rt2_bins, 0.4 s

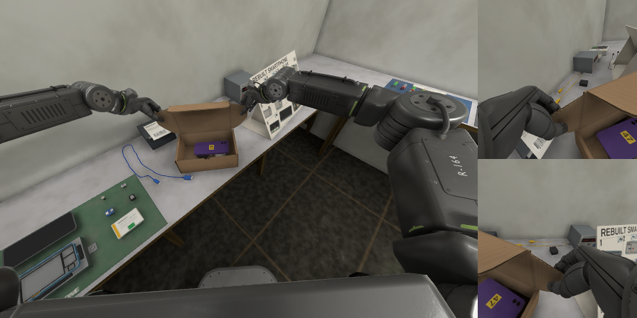R 658 -44 175, -4 50 -87, 100 9 0, 8, tips 13 29 105, 18 50 106, 3 50 105, -10 50 103, -23 52 91. L 632 253 175, 4 -50 -87, -100 -8 0, 9, tips 13 -28 105, 18 -50 106, 4 -50 106, -11 -50 102, -23 -52 91. Base. Camera 131 -3 538, 63 -4 -78, -6 -100 0

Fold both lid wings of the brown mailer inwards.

0 128 128 128 128 128 128 255 128 132 127 128 124 128 128 124 128 128 124 128 128 123 128 128 128 128 128 128 128 255 128 124 128 128 132 128 128 132 128 128 133 128 128 133 128 128 128 128
